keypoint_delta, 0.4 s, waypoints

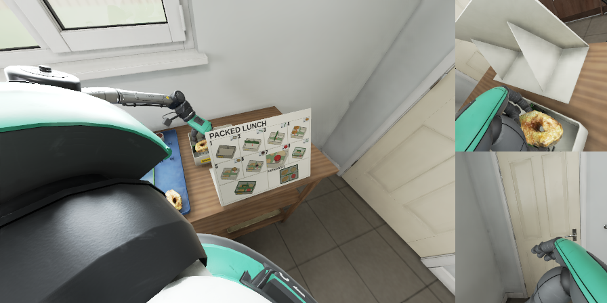R 424 79 175, 10 60 79, 95 -30 11, 96, tips 15 -12 123, 21 106 124, 4 106 125, -13 107 122, -28 104 102. L -111 501 488, -1 100 -1, -95 0 30, 39, tips 15 -8 124, 15 -79 125, 6 -45 64, -10 -43 57, -22 -41 52. Base. Head 40 48. Camera 1455, -1 75 66, 100 1 0

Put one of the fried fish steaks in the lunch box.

R500500500500500501500500500 L499530505515501495486501504t500492500i501507500m500500500r500500500l501501501 B500500500
